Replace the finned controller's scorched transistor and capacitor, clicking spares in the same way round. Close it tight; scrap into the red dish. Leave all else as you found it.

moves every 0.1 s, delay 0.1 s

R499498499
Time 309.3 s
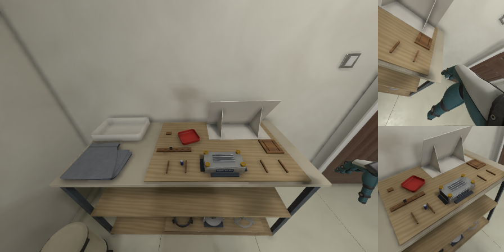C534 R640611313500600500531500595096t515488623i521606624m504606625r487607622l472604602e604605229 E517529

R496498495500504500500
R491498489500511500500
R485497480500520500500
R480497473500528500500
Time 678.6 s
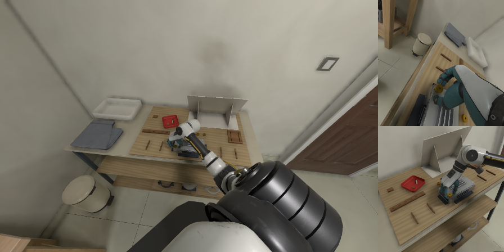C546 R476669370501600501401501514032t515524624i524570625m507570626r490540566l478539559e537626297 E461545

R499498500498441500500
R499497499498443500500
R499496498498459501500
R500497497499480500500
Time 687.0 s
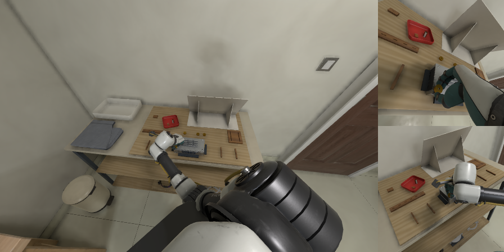C545 R476669370499600499552501585015t515531624i523563625m505561625r490542557l478542551e506630279 E461545

R498497500500558498500t504525490m500490495r500501499
R498497501500555499500
R499497501500538499500t505525490m500489495
R500497500499517499500
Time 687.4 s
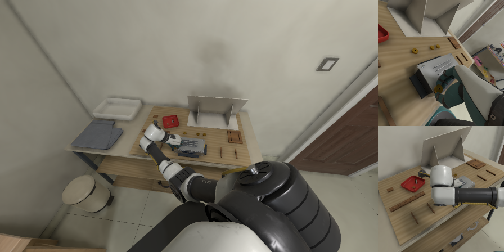C546 R476669370500600500598500522015t513532623i524562625m506561625r490543556l478542551e492618295 E461545

hold
R500497500500501500500
R500497500
hold
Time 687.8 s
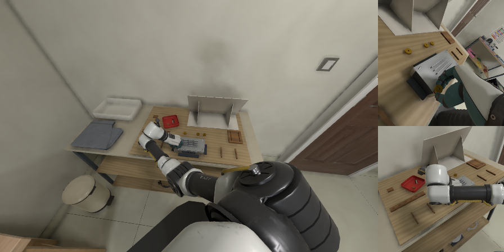C546 R476669370500600500598500518015t514532623i524562625m506561625r490543556l478542551e492617297 E461545

R500497500500499500500t503514496i498493498m500494497
R500497500500497500500t500501500i500499500m500499500
R500497500500485500500t500498500i500502500m500502500
R500498500500465500500t500497500i501504500m500504500
R500498498500449500500t501495500i500507500m500507500r500499502l500499501
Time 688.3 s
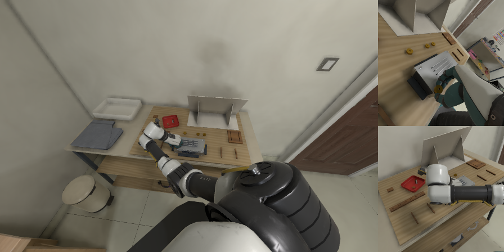C546 R476669370500600500597500525019t514529624i524563625m506562625r490543556l478542551e493618295 E461545

R500498497500442500500t501495500i500505500m500508500r500498504l500499503
R500498497501441500500i499502500m500505500r500499503l500499503
R500498498501441500500m500501500r500499506l501499506
R500498499501441500500i499500500
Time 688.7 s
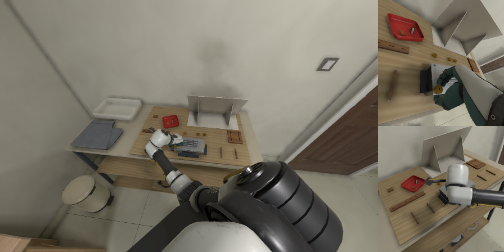C546 R476669370500600499555501584031t515524624i524569625m506571625r490541559l478540554e504628281 E461545

R500498500500441500500r500500504l501499504
R500499499500441501500r500500502l500500502
R500498499500442501500r500500502l500500501
R500499499500443501500
